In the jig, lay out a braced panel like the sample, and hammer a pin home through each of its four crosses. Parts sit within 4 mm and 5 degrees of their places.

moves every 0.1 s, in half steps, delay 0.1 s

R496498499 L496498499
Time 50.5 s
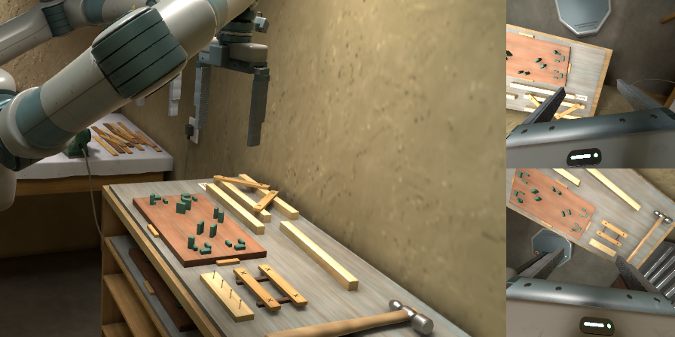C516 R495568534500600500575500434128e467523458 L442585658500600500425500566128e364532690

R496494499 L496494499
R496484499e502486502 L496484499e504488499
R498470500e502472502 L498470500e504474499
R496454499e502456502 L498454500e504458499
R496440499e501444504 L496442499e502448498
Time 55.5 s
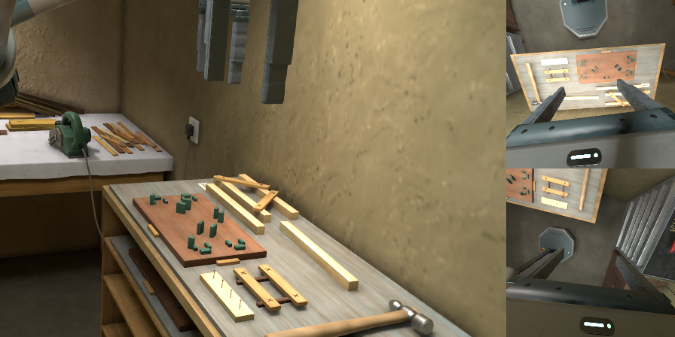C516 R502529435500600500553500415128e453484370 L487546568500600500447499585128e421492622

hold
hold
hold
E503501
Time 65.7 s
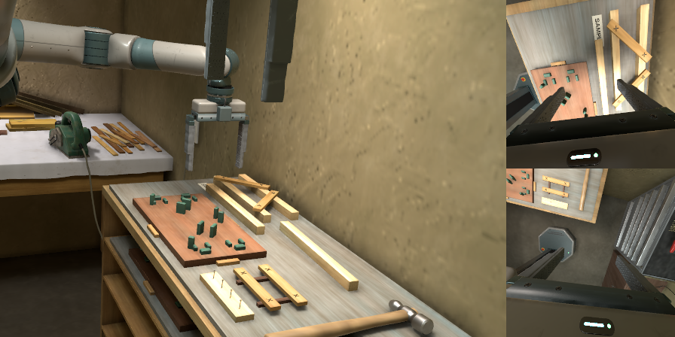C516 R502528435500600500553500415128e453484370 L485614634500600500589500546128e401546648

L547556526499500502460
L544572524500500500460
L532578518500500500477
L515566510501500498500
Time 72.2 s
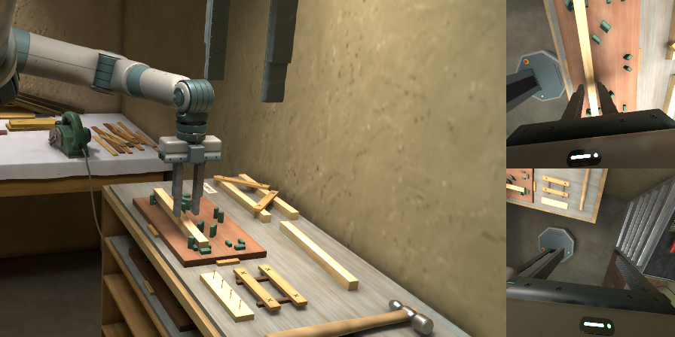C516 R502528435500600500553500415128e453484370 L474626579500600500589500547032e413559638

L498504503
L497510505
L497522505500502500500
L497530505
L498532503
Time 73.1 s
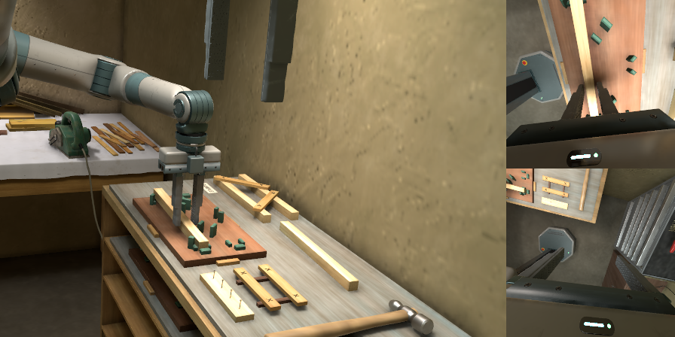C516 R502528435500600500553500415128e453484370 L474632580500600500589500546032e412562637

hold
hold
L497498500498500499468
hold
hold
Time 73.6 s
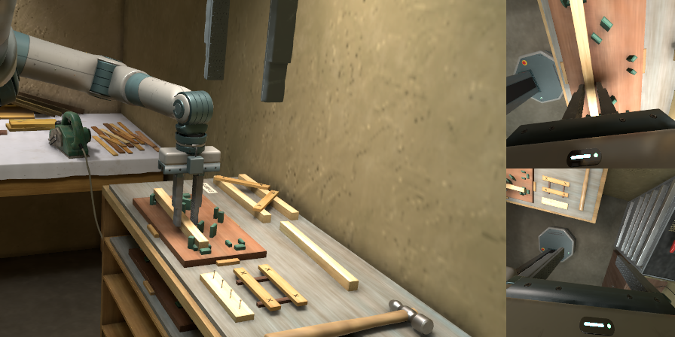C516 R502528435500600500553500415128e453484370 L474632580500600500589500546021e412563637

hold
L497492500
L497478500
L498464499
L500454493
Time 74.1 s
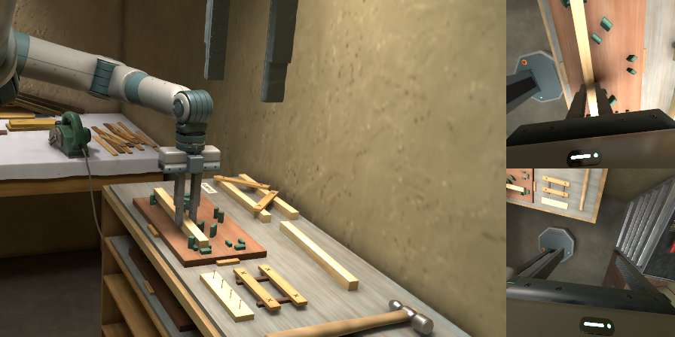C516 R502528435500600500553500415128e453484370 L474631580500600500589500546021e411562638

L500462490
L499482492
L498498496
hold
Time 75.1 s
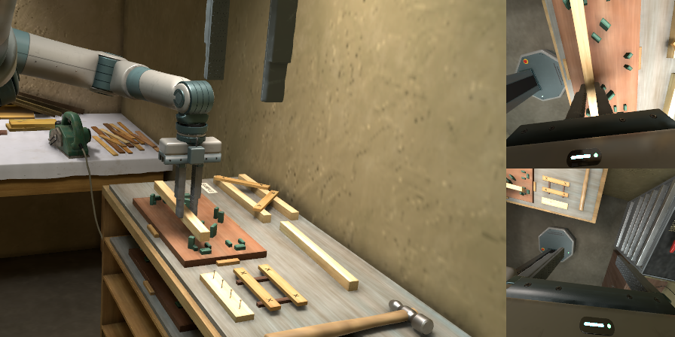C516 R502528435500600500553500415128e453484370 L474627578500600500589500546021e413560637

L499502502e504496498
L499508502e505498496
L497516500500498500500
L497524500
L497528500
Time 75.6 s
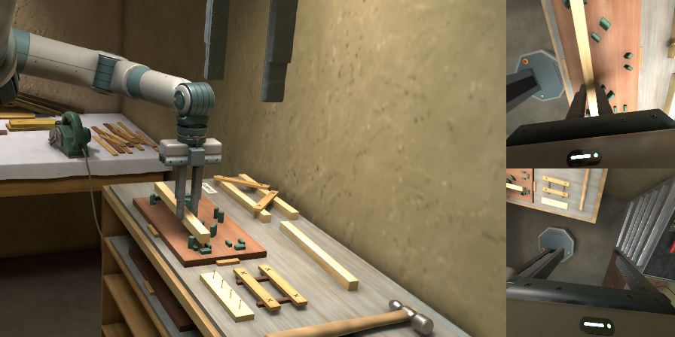C516 R502528435500600500553500415128e453484370 L475628578500600500589500546021e413560637

L497528500
L497522500
L497518500
hold
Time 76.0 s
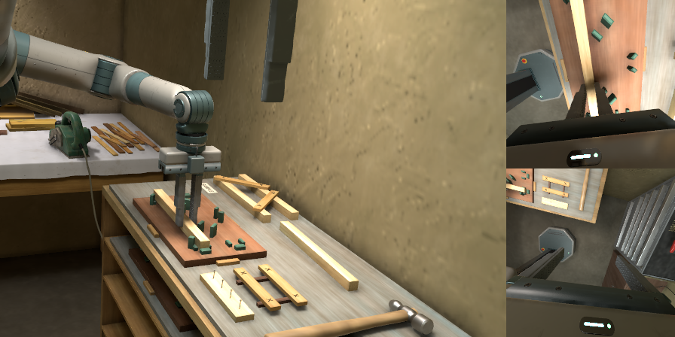C516 R502528435500600500553500415128e453484370 L475632578500600499589500546021e412562637

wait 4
L497498500500500500500
hold
hold
hold
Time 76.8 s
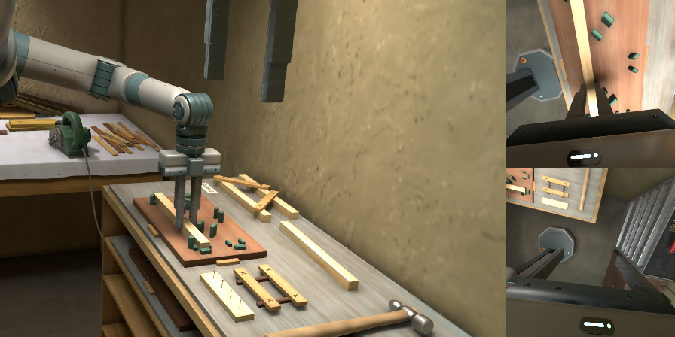C516 R502528435500600500553500415128e453484370 L475633578500600499589500546021e412563637

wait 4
L497498500500500500510
hold
hold
hold
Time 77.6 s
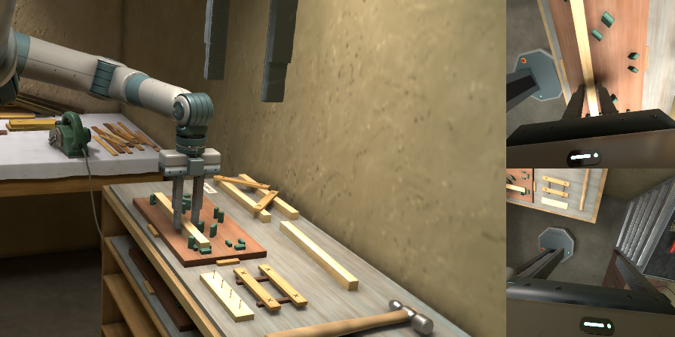C516 R502528435500600500553500415128e453484370 L475633578500600499589500546031e412563637

L497496500
L497488500
L498474503503500500500
L496446509503502500500
L488426523502504501469
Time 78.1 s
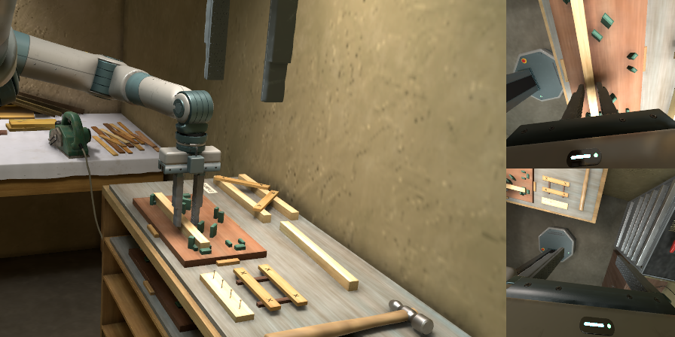C516 R502528435500600500553500415128e453484370 L475631579500600499589500546031e412562637

L475424556500510500500
L460436587500518500500
L451450613500522500500
L446458624500526500500
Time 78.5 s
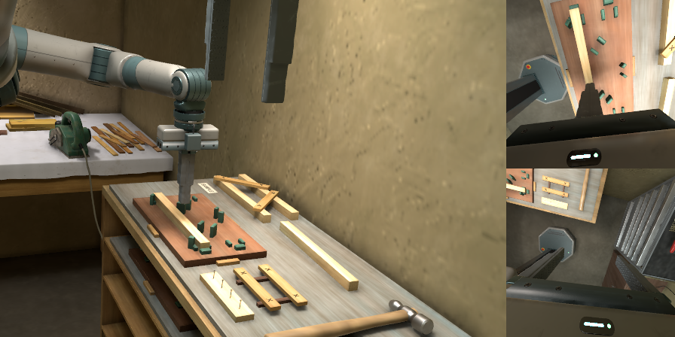C516 R502528435500600500553500415128e453484370 L471620587500600500591500541000e408556642

L445462628500526500500
L444462627500526500500
L445462628502526501500e407464547
L444464627502526501500e405464543
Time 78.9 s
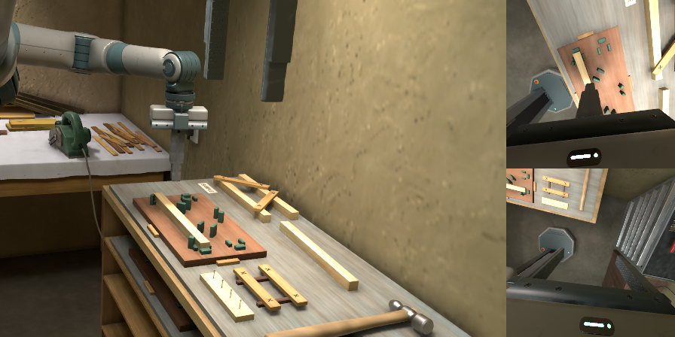C516 R502528435500600500553500415128e453484370 L463614608501600500596500527000e393551652

L445464628502526501500
L444464627500526500500
L445464628500526500500
L445464625500526500500
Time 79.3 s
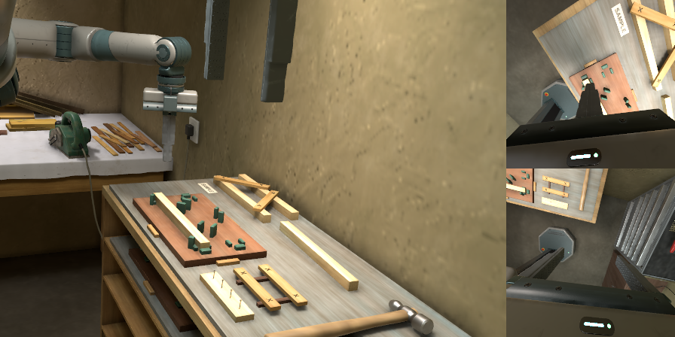C516 R502528435500600500553500415128e453484370 L455608628500600500599500513000e377545659

L450466619500526500500
L454470605500522500500
L464476582500518500500
L475484556
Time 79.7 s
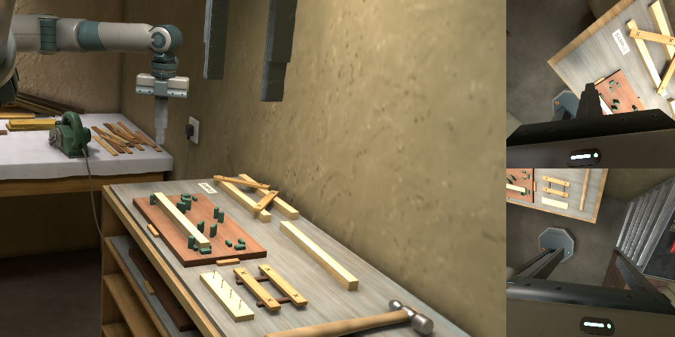C516 R502528436500600500553500415128e453484370 L447604646500600499600500499000e364542662

L485490531503506500500
hold
hold
hold
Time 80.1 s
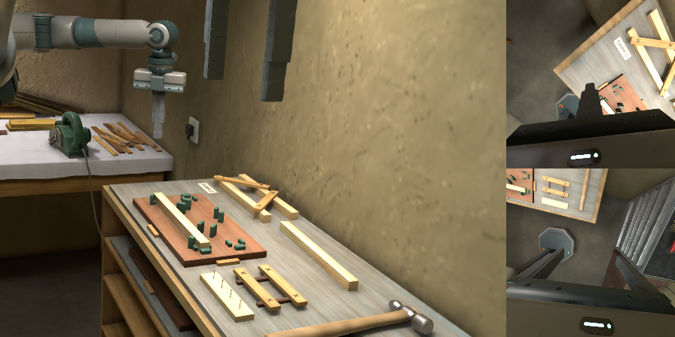C516 R502528436500600500553500415128e453484370 L445602652500600500600500496000e360541663

L497498500
hold
R495500504502502501500
R493504510505502503500
R490510517511504505500
R486514527516506509500e508514496
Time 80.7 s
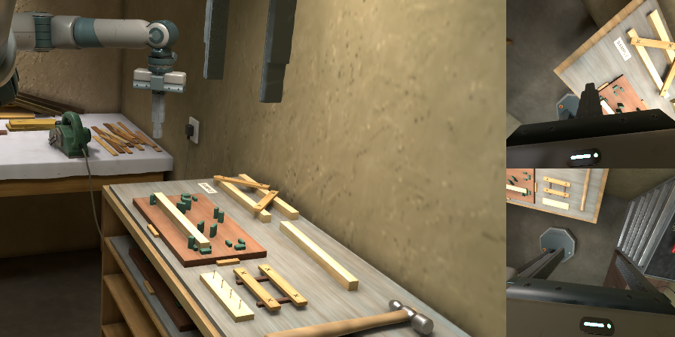C516 R502529436499600501552502415128e453484370 L445602652500600500600500496000e360541663

R481516533521510512500e509518494
R477518543524512517500e510520493
R472518553529516521500e513526492
R469518564533518526500e517534490
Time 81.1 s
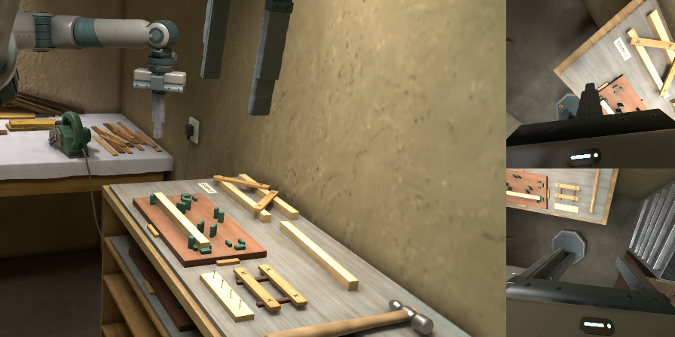C516 R499532442492599513547515413128e454487368 L445602652500600500600500496000e360541663

R465514573538522530500e520542490
R463508579540524536500e521546488
R460498587544526541500e521550488
R459490591547530548500e524556490
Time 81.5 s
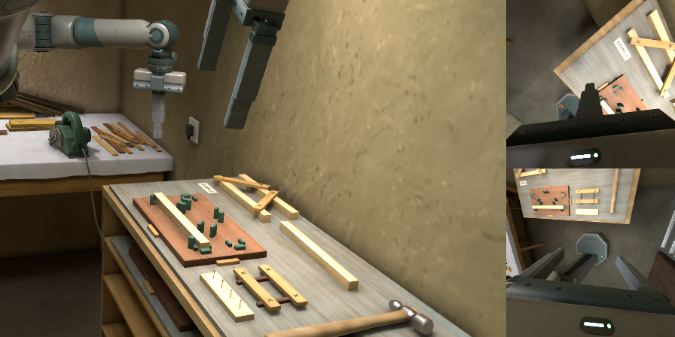C516 R494534454479592534532539414128e457493367 L445602652500600500600500496000e360541663

R459478596547532555500e527562490
R464464599546536563500e529566491
R468450600548536571500e532572493
R477436597546538580500
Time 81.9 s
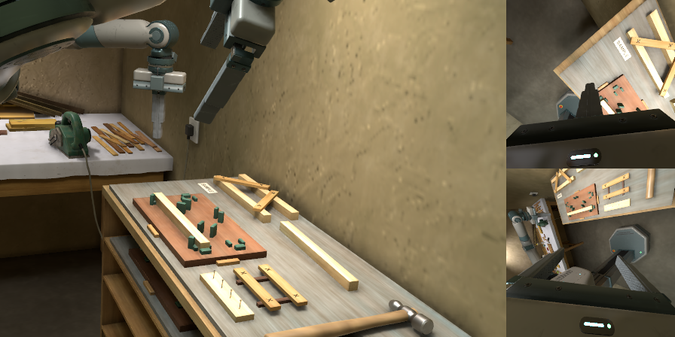C516 R488531469462570560500565424128e460502365 L445602652500600500600500496000e360541663

R488424592546536587500
R503412586542536596500
R519406577540534605500e538590505
R538404571536530614500e542594510
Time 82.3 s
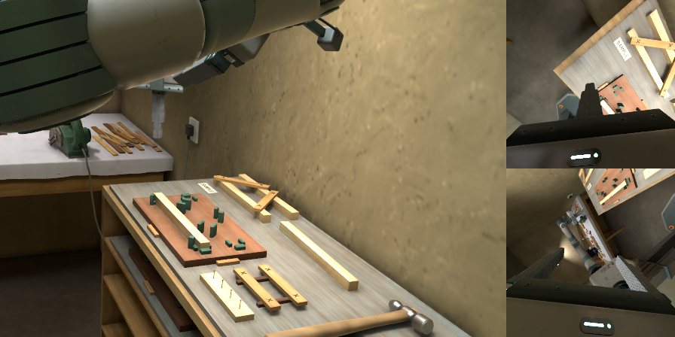C516 R487519484452531582453570446128e465513364 L445602652500600500600500496000e360541663

R558408563533526622500e546598515
R580416557529520629500
R599430551524516638500
R614452550521508643500e547594531
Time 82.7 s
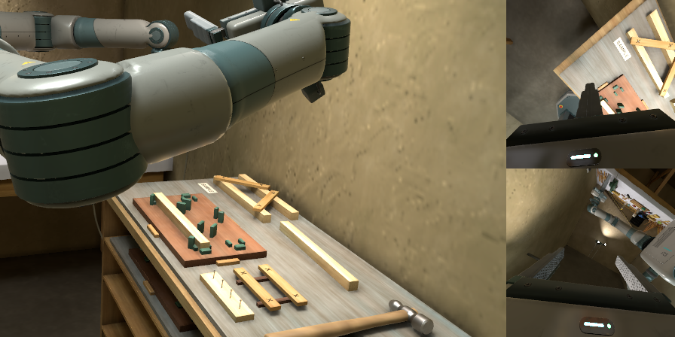C516 R497505494460485590411530465128e472528366 L445602652500600500600500496000e360541663

R628478552516502649500e545590537
R633508558512494651500e550592548
R632540570509486656500e549592552
R626574582505480658500e550590560
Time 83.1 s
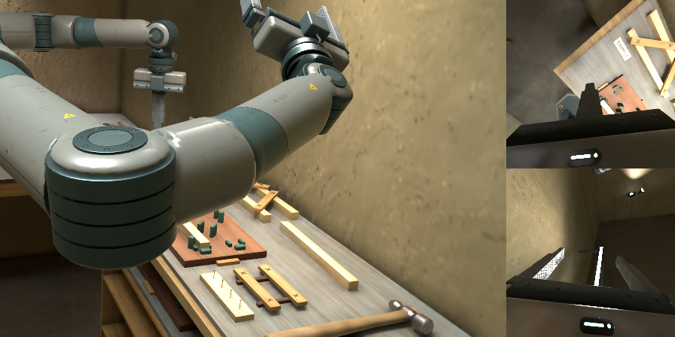C516 R517501503487454588416458465128e479542372 L445602652500600500600500496000e360541663

R620608600499476659500e552590569
R614644619491478653500e555584578
R605670629479484640500e556572584
R587686633471490624500e554560586
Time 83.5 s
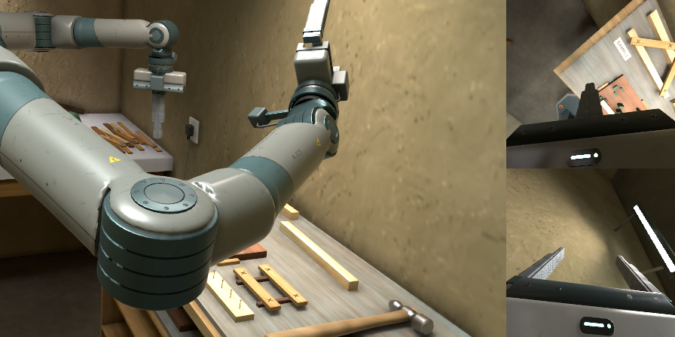C516 R537518519517456588482410459128e487556382 L445602652500600500600500496000e360541663

R562694633463492611500e558550591
R536698629456492599500e553542594
R513694623452492588500e552536599
R494690611446492579500e551526600
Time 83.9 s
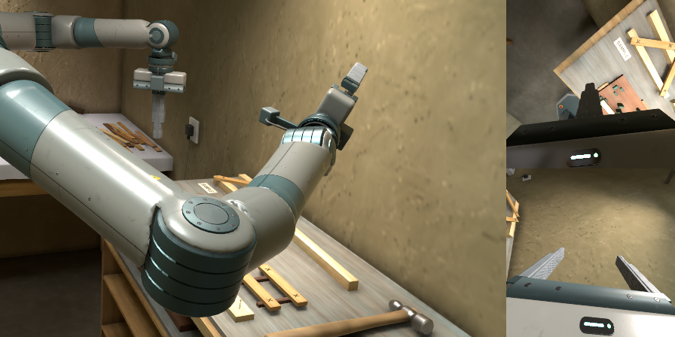C516 R548549540529489595541411478128e495564395 L445602652500600500600500496000e360541663

R476682599444492571500e550516602
R461672585442492564500e548506601
R456658569439492555500e546498601
R457644550439494545500e544490600
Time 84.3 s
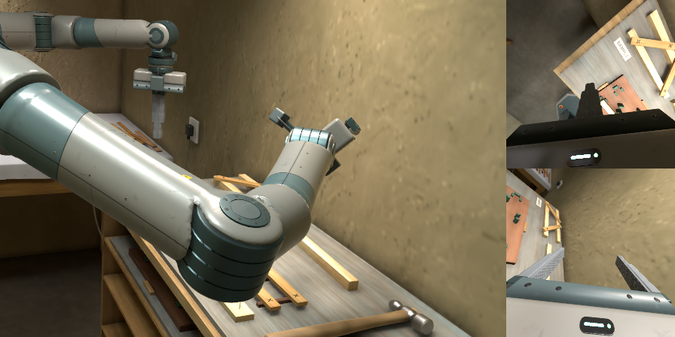C516 R545579556521528594573432504128e503568410 L445602652500600500600500496000e360541663

R461628534437496536500
R463616520437496529500
R465600507438498525500
R468586497439498520500
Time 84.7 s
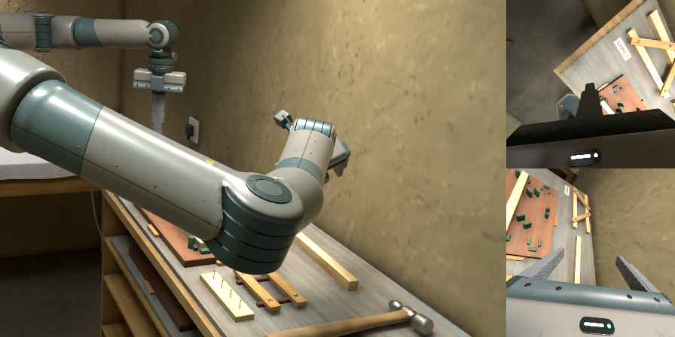C516 R539599562509561579585454526128e509566425 L445602652500600500600500496000e360541663

R470572486441500517500
R475560477442500513500
R477548471443502511500
R480536466447502509500
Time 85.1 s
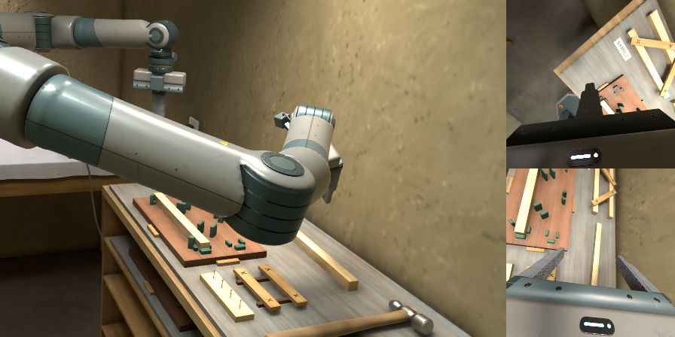C516 R534612561502583556588473538128e513562438 L445602652500600500600500496000e360541663

R484526464451504507500e515460572
R487516464455504505500
R490508463457504501500
R492502463460504501500
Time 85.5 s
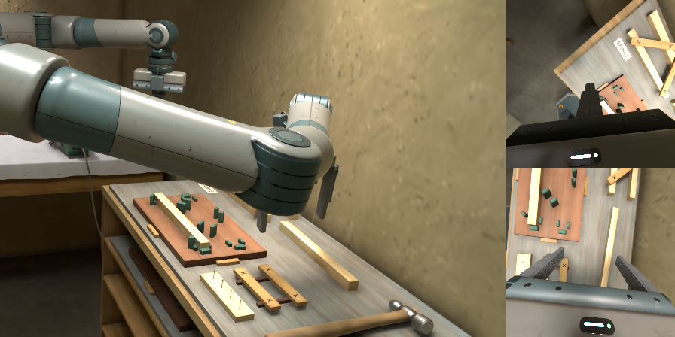C516 R532616555499595532590487542128e516556449 L445602652500600500600500496000e360541663

R493496465463504500500
R496494468468504500500
R497492470471502499500
R499490474477502498500
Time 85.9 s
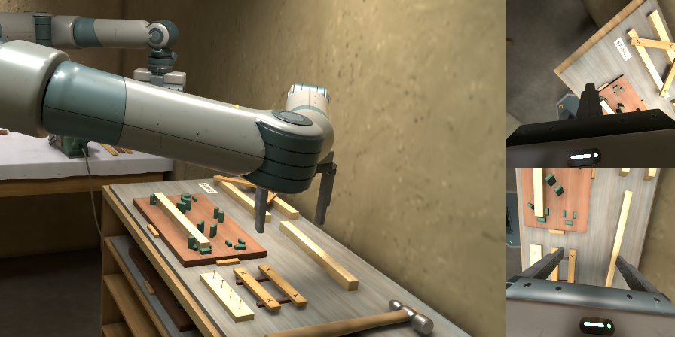C516 R531616550499599513591496542128e517551457 L445602652500600500600500496000e360541663

R498490479481502499500
R498492482484502498500
R499492487
R499494492
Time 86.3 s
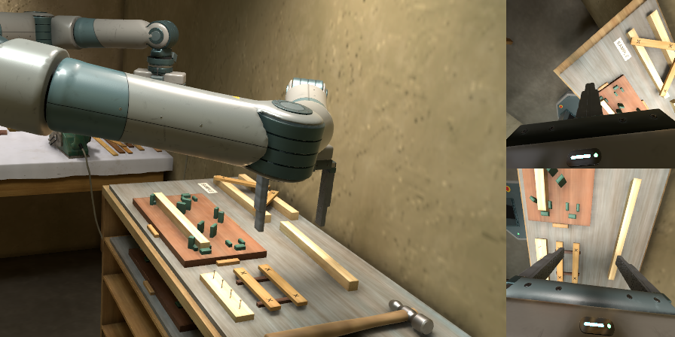C516 R531615547500600502591499541128e517549461 L445602652500600500600500496000e360541663

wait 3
R500498497
hold
hold
R499496494
hold
